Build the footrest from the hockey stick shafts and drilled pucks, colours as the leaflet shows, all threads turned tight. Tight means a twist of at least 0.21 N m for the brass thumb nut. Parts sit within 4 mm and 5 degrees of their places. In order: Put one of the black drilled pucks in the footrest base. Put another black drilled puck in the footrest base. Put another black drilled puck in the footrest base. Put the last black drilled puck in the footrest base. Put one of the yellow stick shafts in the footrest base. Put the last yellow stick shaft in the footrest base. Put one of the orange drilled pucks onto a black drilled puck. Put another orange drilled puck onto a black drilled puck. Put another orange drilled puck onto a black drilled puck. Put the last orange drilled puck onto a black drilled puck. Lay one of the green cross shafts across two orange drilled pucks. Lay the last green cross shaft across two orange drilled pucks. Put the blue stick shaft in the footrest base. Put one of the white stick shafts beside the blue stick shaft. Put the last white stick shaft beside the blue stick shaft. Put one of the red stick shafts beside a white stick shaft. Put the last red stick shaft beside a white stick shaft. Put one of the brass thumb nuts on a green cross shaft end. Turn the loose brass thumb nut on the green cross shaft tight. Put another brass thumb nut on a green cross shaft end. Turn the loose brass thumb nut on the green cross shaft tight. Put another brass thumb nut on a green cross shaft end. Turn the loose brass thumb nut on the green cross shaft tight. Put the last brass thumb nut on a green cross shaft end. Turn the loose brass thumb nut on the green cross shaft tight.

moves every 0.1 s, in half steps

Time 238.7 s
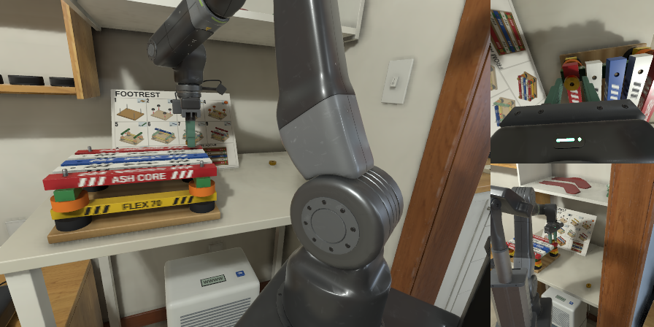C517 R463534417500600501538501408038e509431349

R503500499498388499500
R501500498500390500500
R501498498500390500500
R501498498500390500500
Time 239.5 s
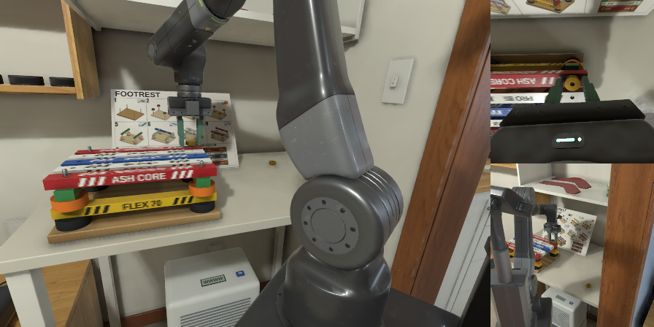C517 R463534417500600500587500549038e509431350

R503498499500388500500
R501498498500390500500
R501498498500390500500
R501500498500390500500
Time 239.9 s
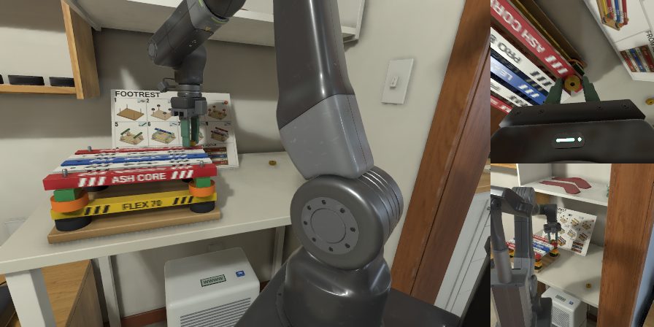C517 R463534417500600500521500598038e509431350

R501500498500390500500
R501498498500390500500
R501498498502388501500
R501498498502388501500
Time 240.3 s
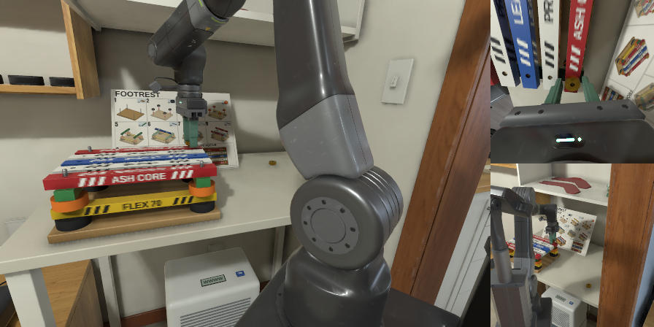C517 R463534417500600500441500580038e509431350

R501498498500390500500
R503500499500390500500
R503500499500390500500
R501498498500390500500
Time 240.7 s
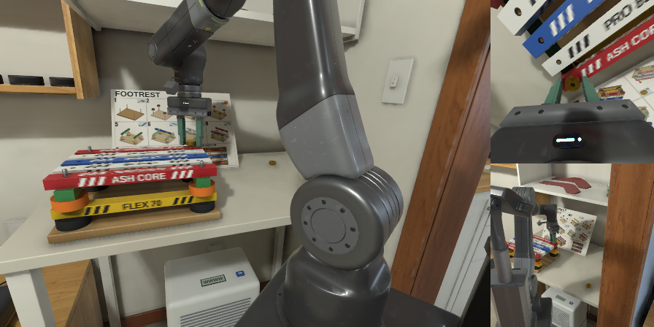C517 R463534417500600500400500509038e509431350

R501498498500396500500
R501498498500436500500
R501498498500478500500
hold
